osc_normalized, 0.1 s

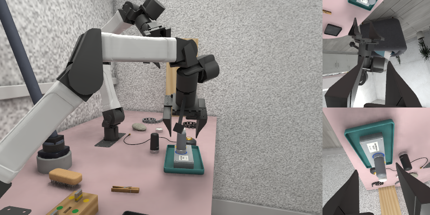R 404 59 123, -7 51 -86, -99 -12 1, 75. L 316 195 336, 57 -49 -66, 80 51 32, 46. Camera 455 -573 317, -19 97 -18, 98 19 2

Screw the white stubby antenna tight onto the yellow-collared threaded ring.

[-0.005, -0.023, 0.061, 0.000, 0.000, 0.000, -0.99, 0.000, 0.000, 0.000, 0.000, 0.000, 0.000, -0.24]
